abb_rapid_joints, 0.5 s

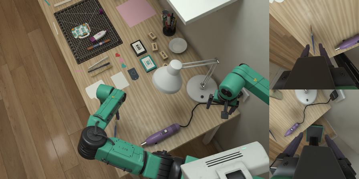R joints 100 14 -82 82 -82 102 -111, 388 40 320, 0 0 -100, 0 -100 0, 80. L joints 17 110 -48 107 106 -66 16, 279 507 130, -15 -5 -99, 27 -96 1, 34. Torso joints 781. Camera -66 151 1423, 36 21 -91, 31 -95 -10
T_ROB_R: MoveAbsJ [99.8,14.2,-81.8,81.9,-81.9,101.6,-110.8], vmax, fine, tool0;
T_ROB_R: g_MoveTo 80.0;
T_ROB_L: MoveAbsJ [16.7,110.1,-47.6,106.8,105.7,-65.5,15.9], vmax, fine, tool0;
T_ROB_L: g_MoveTo 33.6;
Set_torso [781.1];

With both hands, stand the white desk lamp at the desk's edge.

T_ROB_R: MoveAbsJ [99.8,14.3,-81.9,81.8,-81.9,101.6,-110.9], vmax, fine, tool0;
T_ROB_L: MoveAbsJ [13.2,105.1,-51.7,103.6,101.2,-59.4,16.6], vmax, fine, tool0;
